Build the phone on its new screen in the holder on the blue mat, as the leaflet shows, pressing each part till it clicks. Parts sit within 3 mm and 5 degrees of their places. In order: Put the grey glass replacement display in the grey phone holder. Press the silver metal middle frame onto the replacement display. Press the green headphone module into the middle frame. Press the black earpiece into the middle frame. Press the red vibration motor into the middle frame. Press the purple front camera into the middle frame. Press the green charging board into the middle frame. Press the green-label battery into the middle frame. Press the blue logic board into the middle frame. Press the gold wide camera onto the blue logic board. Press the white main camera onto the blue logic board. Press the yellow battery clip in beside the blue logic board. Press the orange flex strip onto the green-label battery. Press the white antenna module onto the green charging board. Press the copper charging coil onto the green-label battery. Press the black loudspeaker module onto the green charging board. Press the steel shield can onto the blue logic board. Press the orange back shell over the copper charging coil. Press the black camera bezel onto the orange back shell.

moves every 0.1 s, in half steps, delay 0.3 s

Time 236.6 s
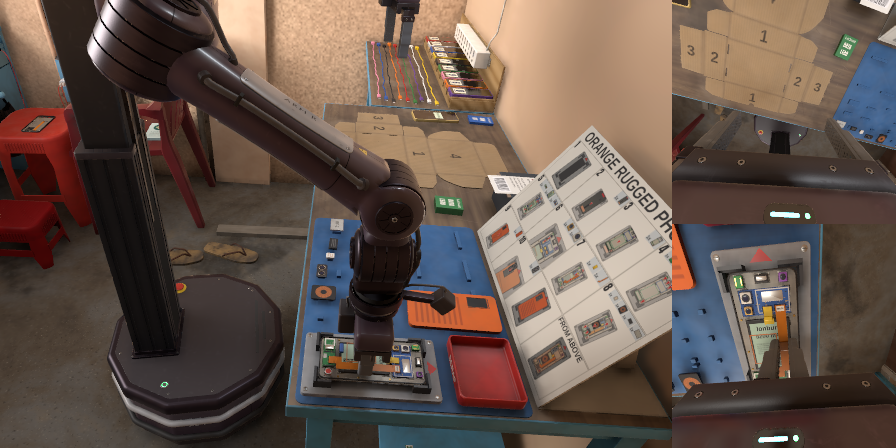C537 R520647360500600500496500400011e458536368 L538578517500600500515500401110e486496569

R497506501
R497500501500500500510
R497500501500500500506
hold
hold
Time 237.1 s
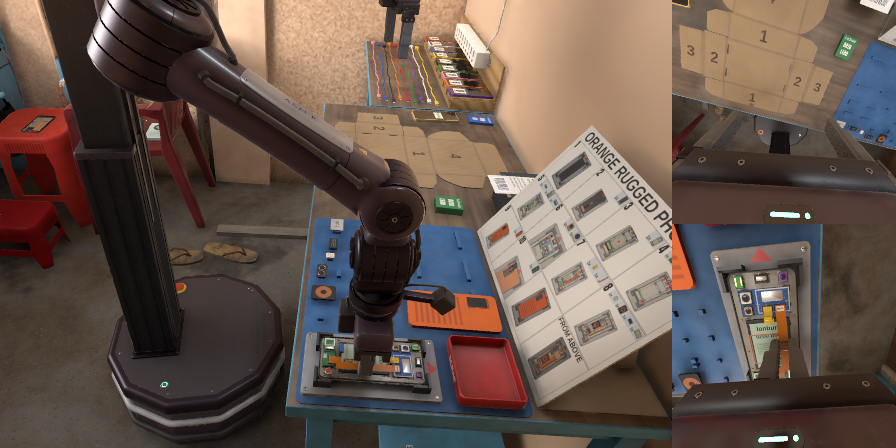C537 R520647360500600500496500400011e458536368 L538578517500600500515500401110e486496568

hold
R497498503
R497496501
R497486501
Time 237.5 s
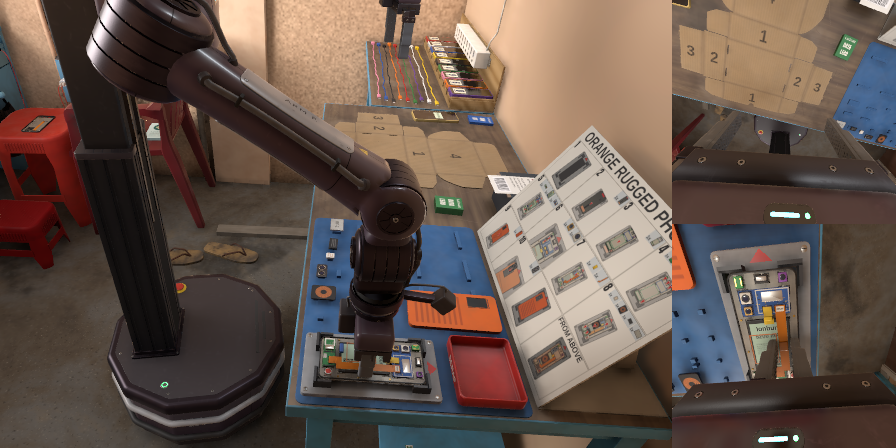C537 R520647360500600500496500400021e458536368 L538578517500600500515500401110e486496569

R495474507500498500510
R491470531500480500500
R488472557501458498500
R483482589500446500500
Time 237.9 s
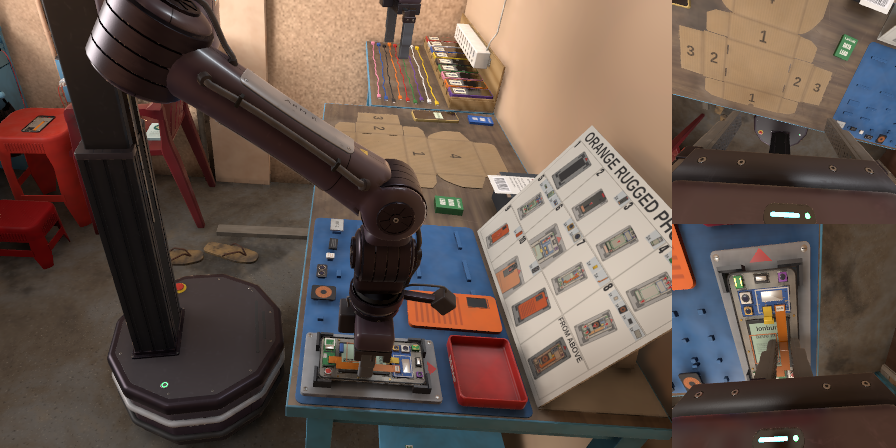C537 R520646360500600500496500400017e457535367 L538578516500600500515500401110e486496569

R476492615500442500500
R474498627500434500500
R474500627500428500500
R474500627500426500500
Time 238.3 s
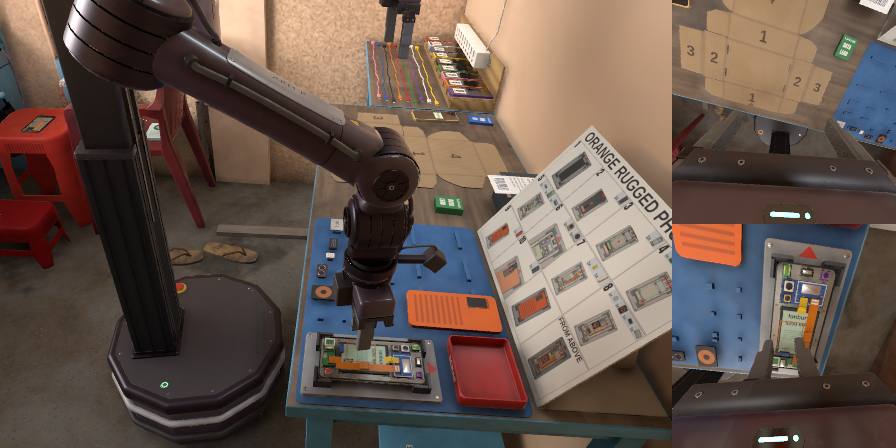C537 R517641371500600500523500403027e454532366 L538578516500600500515500401110e486496569

R474500625500424500500
R476500621500426500500e548526515
R477502613500432500500
R483514588500440500500
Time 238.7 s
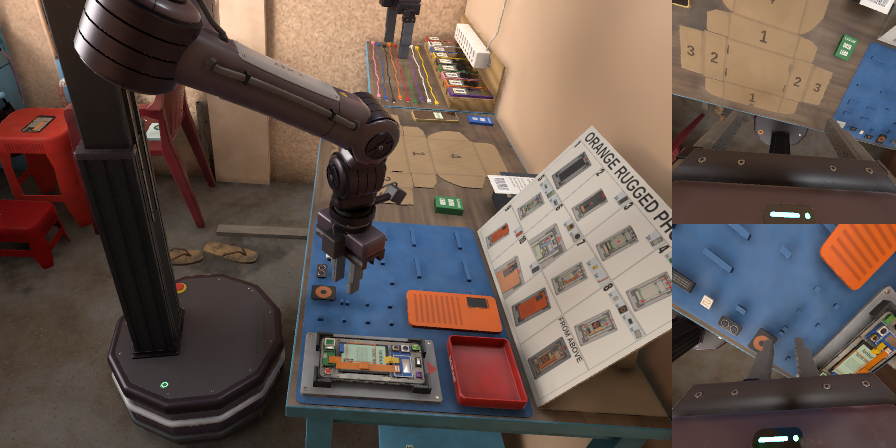C537 R512641400500600500570500429027e456534367 L538578517500600500515500401110e486496569

R485532560502448501500
R491534531502460501500
R495526509500474500500
R497512501500488500500
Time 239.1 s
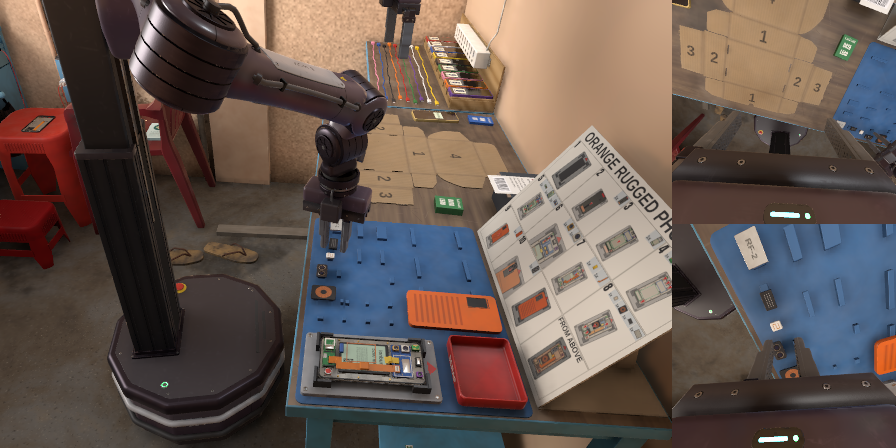C537 R508643423500600500597500474027e467541371 L538578517500600500515500401110e486496569

R497502501
hold
hold
R499506502
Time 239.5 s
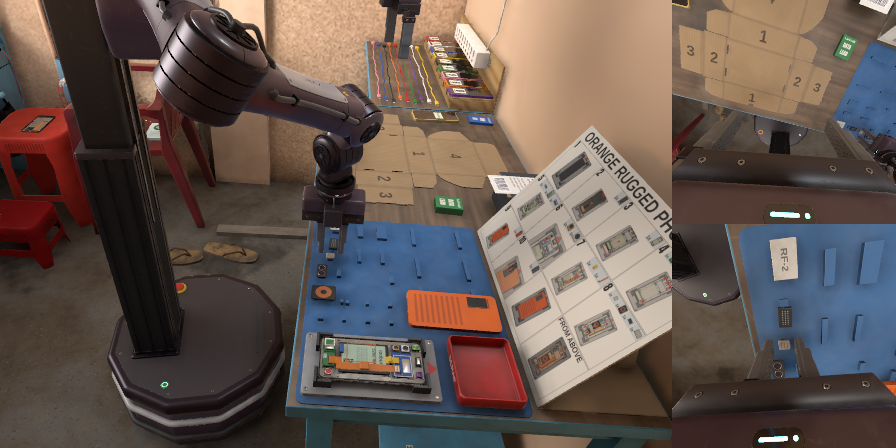C537 R507649427500600500600500496027e470544373 L538578516500600500515500401110e486496569

R499512502
R497510501
R497504501500498500483
hold
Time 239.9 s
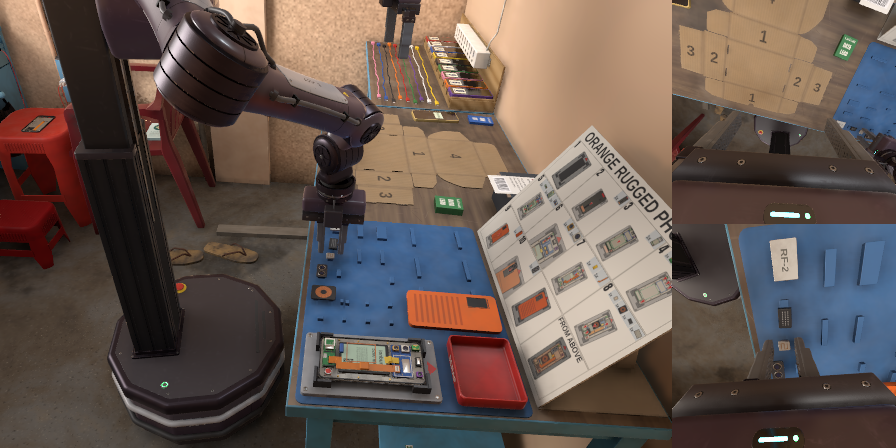C537 R507649427500600500600500496027e470544373 L538578517500600500515500401110e486496569

hold
hold
hold
hold
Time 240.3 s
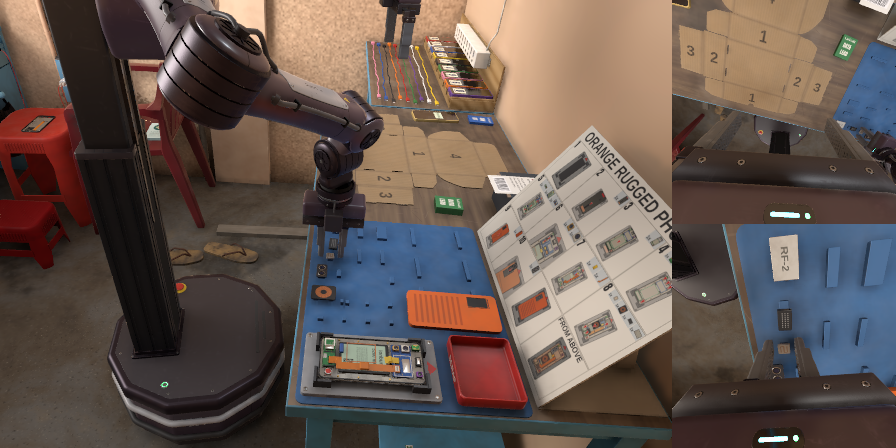C537 R507651427500600500600500496027e470545374 L538578516500600500515500401110e486496569

hold
R497488501498500499494
R497474497
R498458482
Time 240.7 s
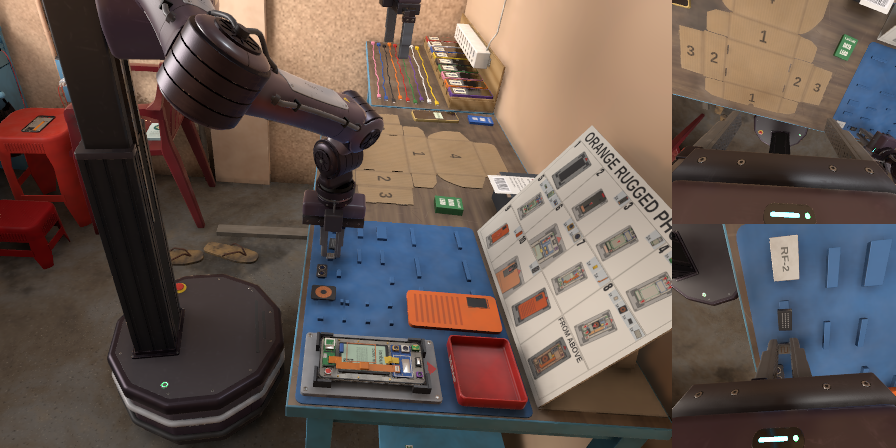C537 R507651427500600500600500496015e470545374 L538578516500600500515500401110e486496569

R498450459
R497464420
R498484389
R498496374
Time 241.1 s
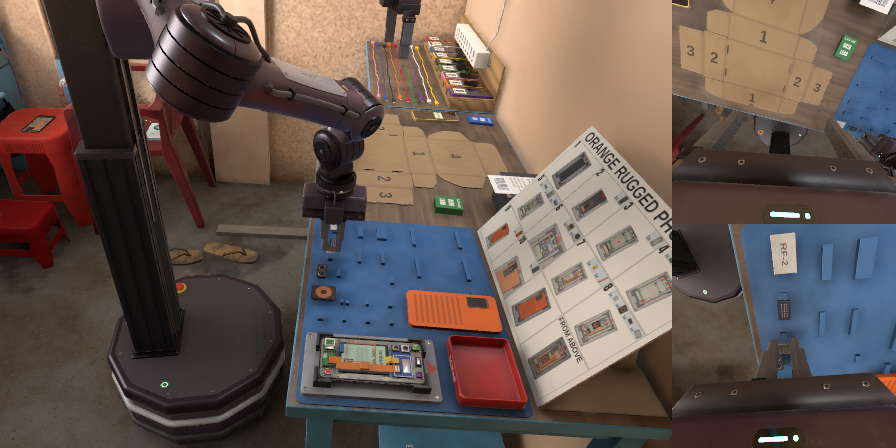C537 R507644424500600500600500497015e468543372 L538578517500600500515500401110e486496569

R499498372
R499498379
R498498387
R498502406
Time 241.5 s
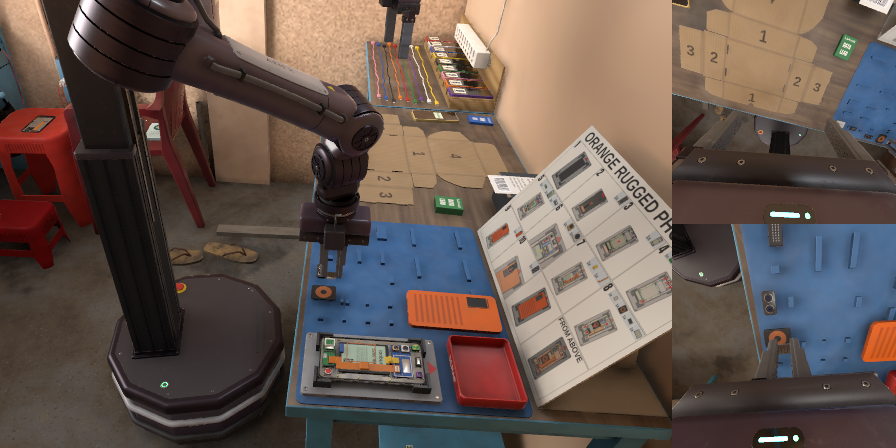C537 R507641399500600500600500496015e455533367 L538578516500600500515500401110e486496569

R496508428501502498500
R497514461
R497518484
R498512499
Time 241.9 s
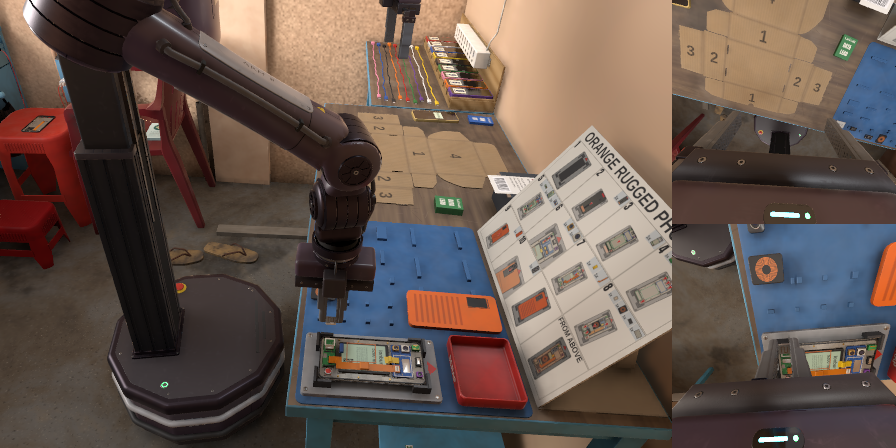C537 R507642376500600500600500496015e448528365 L538578516500600500515500401110e486496569

R499502502
hold
hold
R497504503
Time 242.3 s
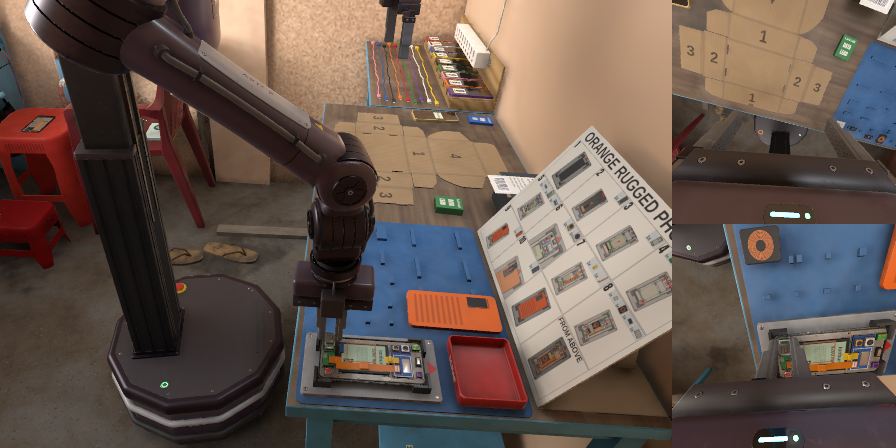C537 R507645372500600500600500496015e448529365 L538578516500600500515500401110e486496569

R499508504
R499508504
R497506501
R497506501
R497510501
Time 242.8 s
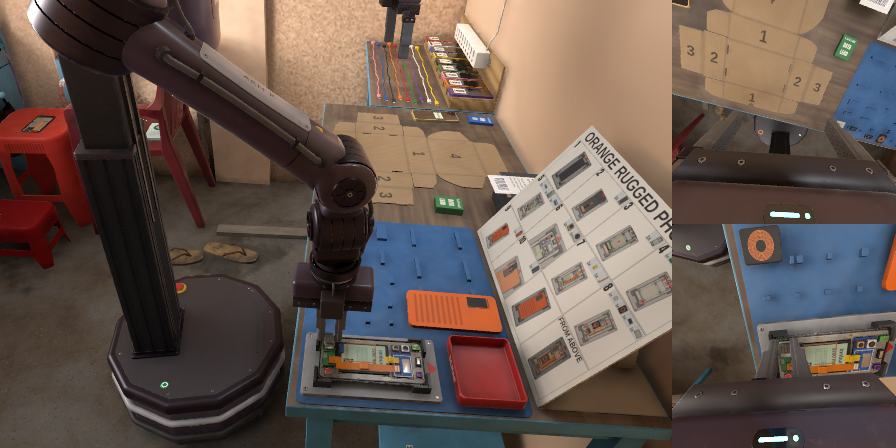C537 R507646372500600500600500496015e449529365 L538578516500600500515500401110e486496569

R497514501
R497516501
R497518501
hold
